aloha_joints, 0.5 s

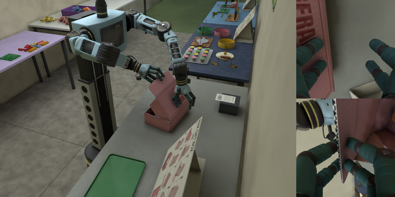R joints 96 15 -127 131 4 -88 -51, 434 18 244, 88 30 -37, -39 0 -92, 0, tips 19 -6 130, 19 7 130, -19 3 130, -19 -9 132. L joints 87 -1 -116 50 95 -61 -128, 597 10 124, 20 0 -98, 98 -1 20, 63, tips 18 41 131, 19 -38 131, -19 -38 131, -19 40 131. Torso joints 767. Base. Camera 1048 -997 919, -47 68 -57, 83 56 -3
[1.516, -0.016, -2.031, 0.873, 1.665, -1.059, -2.227, 0.56, 0.018, 0.041, 0.131, 0.019, -0.038, 0.131, -0.019, -0.038, 0.131, -0.019, 0.040, 0.131, 1.676, 0.268, -2.214, 2.288, 0.063, -1.531, -0.896, 0.00, 0.019, -0.006, 0.130, 0.019, 0.007, 0.130, -0.019, 0.003, 0.130, -0.019, -0.009, 0.132, 0.767, 0.000, 0.000, 0.000]

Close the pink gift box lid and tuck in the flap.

[1.512, -0.020, -2.035, 0.863, 1.670, -1.056, -2.234, 0.59, 0.018, 0.041, 0.131, 0.019, -0.042, 0.131, -0.019, -0.043, 0.131, -0.019, 0.040, 0.131, 1.362, 0.112, -2.415, 2.007, -0.504, -1.868, -0.936, 0.00, 0.019, 0.013, 0.119, 0.019, -0.023, 0.110, -0.019, -0.023, 0.112, -0.019, 0.026, 0.109, 0.767, 0.000, 0.000, 0.000]
